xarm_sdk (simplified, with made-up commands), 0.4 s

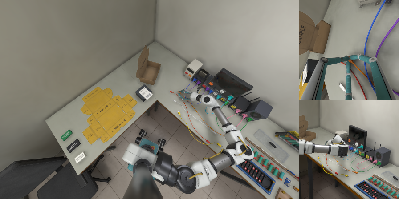R 692 -75 22, 30 71 -64, -25 -59 -77, 5, tips 0 -6 197, 9 3 199, -11 4 198. Base. Camera 163 15 930, 34 16 -93, 42 -91 -1
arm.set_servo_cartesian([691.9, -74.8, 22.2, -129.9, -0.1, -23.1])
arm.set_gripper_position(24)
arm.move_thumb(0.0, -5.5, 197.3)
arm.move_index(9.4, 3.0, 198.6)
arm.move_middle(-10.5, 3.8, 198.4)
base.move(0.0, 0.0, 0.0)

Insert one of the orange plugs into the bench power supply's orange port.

arm.set_servo_cartesian([691.9, -74.1, 46.0, -129.9, 0.0, -23.1])
arm.set_gripper_position(0)
arm.move_thumb(0.0, -2.7, 196.4)
arm.move_index(-1.6, 0.0, 194.6)
arm.move_middle(1.4, -0.1, 194.4)
base.move(-0.1, 0.0, 0.0)
